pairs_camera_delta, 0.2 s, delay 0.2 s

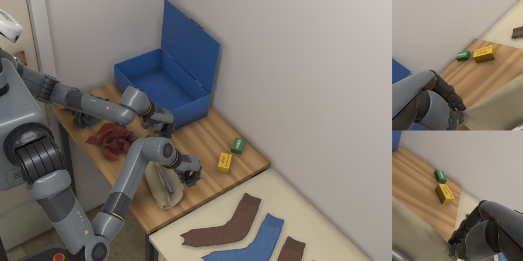R -35 157 1744, -7 71 70, 91 -24 33, 0, tips 16 38 125, 24 50 125, 6 49 126, -13 48 121. L -115 21 1874, -7 72 69, -89 27 -36, 0, tips 15 -44 121, 24 -56 125, 6 -54 123, -13 -50 121. Base. Camera 2242, 7 -71 -70

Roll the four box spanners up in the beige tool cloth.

R: position x=+1 y=-2 z=+0 rotation rx=-0.1 ry=+0.0 rz=+0.0 thumb thumb_x=+6 thumb_y=+33 thumb_z=-15 index index_x=-2 index_y=-19 index_z=-8 middle middle_x=+0 middle_y=-10 middle_z=-5 ring ring_x=+0 ring_y=+0 ring_z=+0 | L: position x=+0 y=-1 z=-1 thumb thumb_x=+4 thumb_y=-21 thumb_z=-10 index index_x=-1 index_y=+15 index_z=-7 middle middle_x=+0 middle_y=+5 middle_z=-2 ring ring_x=+0 ring_y=-1 ring_z=+0 | base forward=+0 left=+0 turn_left=+0.0
